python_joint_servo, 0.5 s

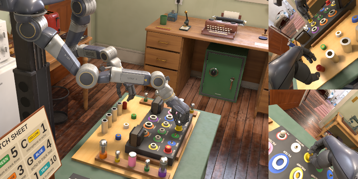R joints -17 51 -9 33 -3 -49 18, 658 -5 930, 1 1 -100, 99 13 1, 0, tips 13 39 123, 24 58 126, 6 50 122, -10 40 60, -21 40 54. L joints -11 -18 -7 117 -8 -64 11, 335 119 920, 0 0 -100, -99 12 0, 36, tips 15 -21 124, 24 -72 125, 6 -73 125, -10 -41 66, -21 -39 60. Torso joints 710. Base. Camera 894 -1287 1754, -30 83 -46, 93 37 6
right.servo_j([-0.289, 0.898, -0.158, 0.580, -0.053, -0.859, 0.318])
right.gripper.move(0.000)
right.move_thumb(0.013, 0.039, 0.123)
right.move_index(0.024, 0.058, 0.126)
right.move_middle(0.006, 0.050, 0.122)
right.move_ring(-0.010, 0.040, 0.060)
right.move_little(-0.021, 0.040, 0.054)
left.servo_j([-0.198, -0.317, -0.114, 2.040, -0.148, -1.109, 0.196])
left.gripper.move(0.036)
left.move_thumb(0.015, -0.021, 0.124)
left.move_index(0.024, -0.072, 0.125)
left.move_middle(0.006, -0.073, 0.125)
left.move_ring(-0.010, -0.041, 0.066)
left.move_little(-0.021, -0.039, 0.060)
torso.move(0.710)
base.move(0.000, 0.000, 0.000)

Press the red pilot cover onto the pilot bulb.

right.servo_j([-0.292, 0.905, -0.158, 0.577, -0.052, -0.880, 0.313])
right.move_thumb(0.015, 0.042, 0.122)
right.move_index(0.023, 0.054, 0.125)
right.move_middle(0.006, 0.054, 0.124)
right.move_ring(-0.011, 0.042, 0.058)
right.move_little(-0.021, 0.041, 0.053)
left.servo_j([-0.198, -0.326, -0.109, 2.017, -0.147, -1.078, 0.196])
left.gripper.move(0.032)
left.move_thumb(0.015, -0.024, 0.124)
left.move_index(0.024, -0.068, 0.125)
left.move_middle(0.006, -0.069, 0.125)
left.move_ring(-0.010, -0.041, 0.065)
torso.move(0.709)
